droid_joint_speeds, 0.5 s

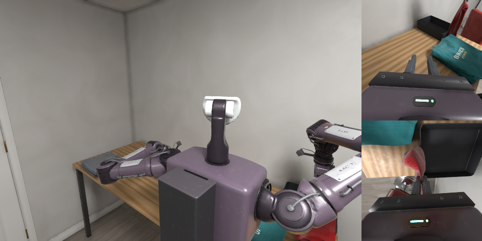R joints 138 39 -132 96 -76 32 -137, 519 -256 282, 6 1 -100, 99 10 6, 5. L joints 111 128 -108 128 -46 33 -124, 385 336 242, 61 -67 -42, -74 -67 0, 29. Torso joints 713. Base. Camera -453 -280 779, 73 64 -24, 65 -76 0

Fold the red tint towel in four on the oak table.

[-0.20, -0.22, -0.03, -0.39, 0.05, 0.08, -0.08, 0.96, 0.00, 0.00, 0.00, 0.00, 0.00, 0.00, 0.00, 0.74, 0.000, 0.000, 0.000, 0.000]
